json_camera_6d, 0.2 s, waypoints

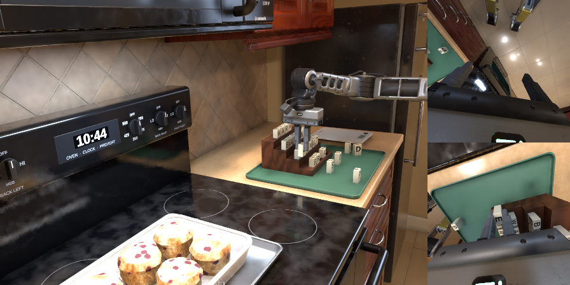R 276 10 1145, 5 95 29, -81 -14 57, 15. L 557 -76 798, 6 95 29, 25 27 -93, 110. Camera 470, -6 -95 -29
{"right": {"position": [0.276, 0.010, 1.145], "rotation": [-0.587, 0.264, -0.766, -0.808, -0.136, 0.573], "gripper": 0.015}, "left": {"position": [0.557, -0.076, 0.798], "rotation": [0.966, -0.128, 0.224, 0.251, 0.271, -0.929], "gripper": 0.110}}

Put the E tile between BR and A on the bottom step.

{"right": {"position": [0.323, -0.010, 1.189], "rotation": [-0.572, 0.275, -0.773, -0.818, -0.124, 0.561], "gripper": 0.000}, "left": {"position": [0.557, -0.076, 0.798], "rotation": [0.966, -0.128, 0.226, 0.253, 0.271, -0.929], "gripper": 0.110}}
